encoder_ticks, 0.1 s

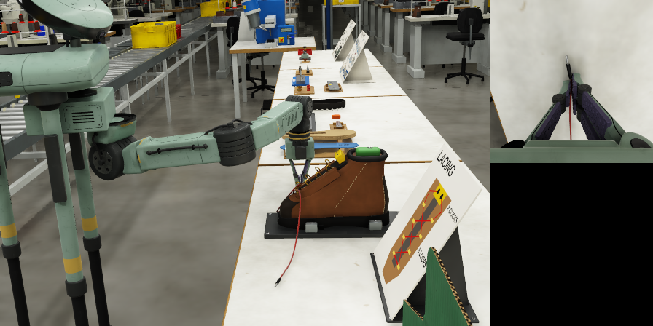R joints 33 99 -87 93 -81 92 -26, 752 128 16, 0 0 -100, 100 -7 0, 2. Torso joints 618. Base. Camera 463 -1659 647, 7 95 -29, 100 -8 -5
2427,3171,1056,3106,1124,3098,1756,2,618,0,0,2048

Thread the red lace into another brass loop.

2428,3175,1058,3105,1128,3101,1765,0,618,0,0,2048
